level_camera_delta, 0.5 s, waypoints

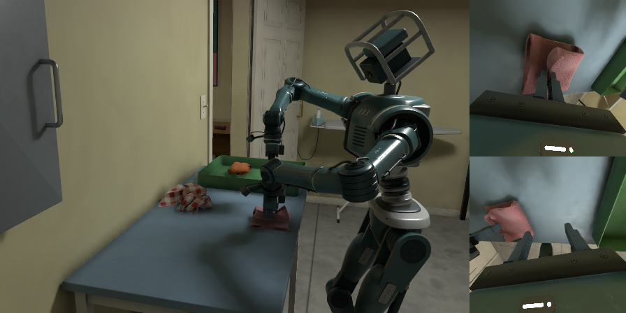R 144 434 1434, -1 99 -14, 9 14 99, 65. L 127 517 1250, 3 87 49, 8 -49 87, 5. Base. Camera 561, 0 25 97, 100 -2 0

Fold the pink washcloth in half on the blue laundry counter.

R501500500 L499506480501500500521
